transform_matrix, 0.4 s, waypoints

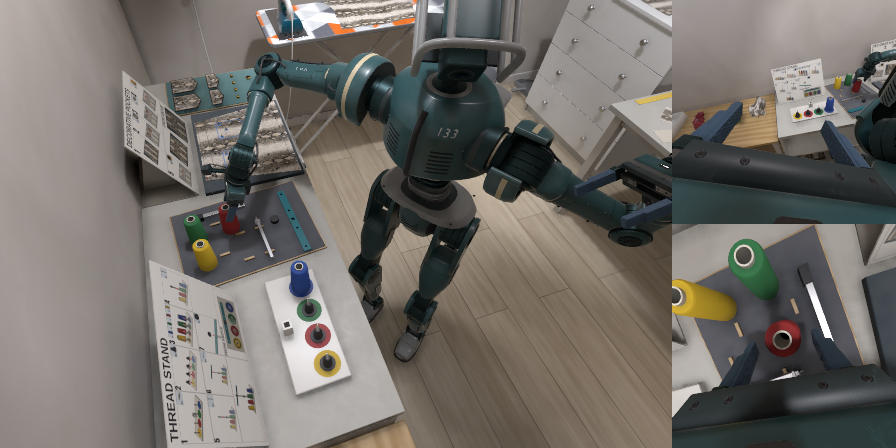R 398 -449 111, 28 -21 -94, -59 -80 0, 74. L 172 386 550, 78 -54 -33, -63 -68 -38, 110. Base. Camera 830 314 1080, -48 -38 -79, -63 77 1
right matrix: 0.754 -0.594 0.281 0.398 -0.555 -0.804 -0.211 -0.449 0.351 0.003 -0.936 0.111; gripper: 0.074
left matrix: 0.019 -0.629 0.778 0.172 -0.502 -0.679 -0.536 0.386 0.865 -0.380 -0.328 0.550; gripper: 0.110
base: 0.000 0.000 0.000

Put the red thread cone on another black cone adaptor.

right matrix: 0.753 -0.594 0.284 0.405 -0.555 -0.805 -0.212 -0.453 0.354 0.002 -0.935 0.089
left matrix: 0.018 -0.628 0.778 0.172 -0.502 -0.679 -0.536 0.386 0.865 -0.380 -0.328 0.550
